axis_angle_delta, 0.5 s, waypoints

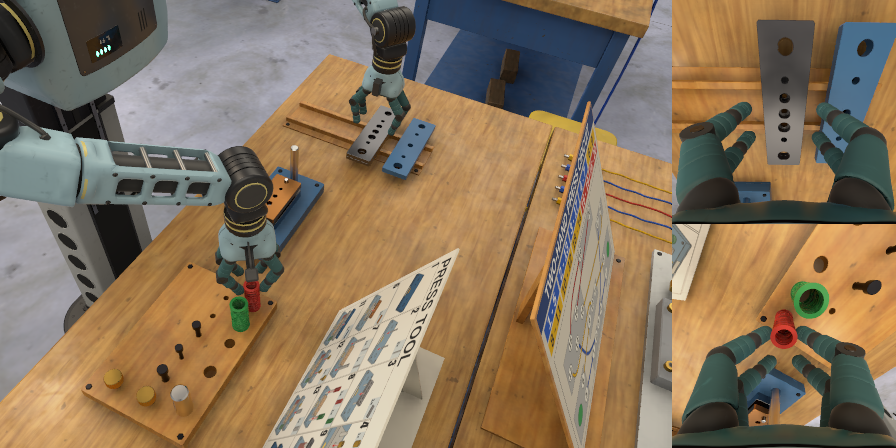R 486 -193 76, 0 0 -100, -80 -60 0, 22, tips 19 -19 132, 19 20 132, -19 17 131, -19 -17 131. L 502 315 65, 0 0 -100, 100 1 0, 67, tips 19 41 131, 19 -41 131, -19 -41 131, -19 41 131. Camera 791 -629 803, -24 62 -74, 90 43 7

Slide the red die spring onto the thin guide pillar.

right position: 0.0 0.4 2.1; gripper: 0.5; thumb: 0.0 1.0 -0.4; index: 0.0 -1.5 -0.6; middle: 0.0 -1.2 -0.5; ring: 0.0 1.2 -0.5
left position: 0.0 0.0 0.0; gripper: 6.7; thumb: 0.0 0.1 0.0; index: 0.0 0.0 0.0; middle: 0.0 0.0 0.0; ring: 0.0 0.0 0.0
